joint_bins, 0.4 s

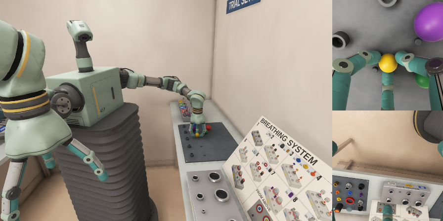R joints 5 121 3 110 -91 105 76, 330 -463 336, 0 0 -100, 0 100 0, 142, tips 0 -82 147, 71 41 147, -71 41 147. L joints 66 52 -78 99 -138 102 116, 484 305 18, 0 0 -100, -20 98 0, 24, tips 0 21 147, 17 -9 147, -17 -9 147. Torso joints 365. Base. Camera 617 -632 583, -31 87 -39, 95 31 -5

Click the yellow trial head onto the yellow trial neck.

128 128 128 128 128 128 128 255 128 128 128 128 128 128 128 128 128 133 129 128 131 129 133 127 12 128 121 125 120 132 123 136 133 123 128 128 128 128
